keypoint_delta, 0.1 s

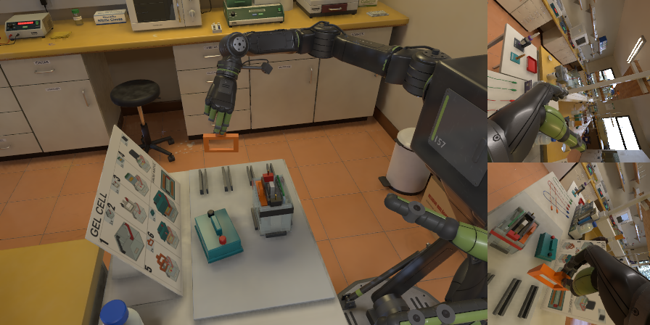R -87 522 815, -30 95 1, -2 0 -100, 4, tips 14 36 124, 24 55 126, 6 56 125, -11 43 56, -22 42 51. L 135 281 199, -97 -17 18, 23 -33 92, 96, tips 15 12 123, 21 -106 124, 4 -106 125, -13 -107 122, -28 -104 102. Base. Camera 1586, -2 62 78, 100 4 0

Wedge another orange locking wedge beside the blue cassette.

R515495497500501482506501491t504525490i497486495m499490495r500500500l500500500 L500500500500500500500500500 B500500500
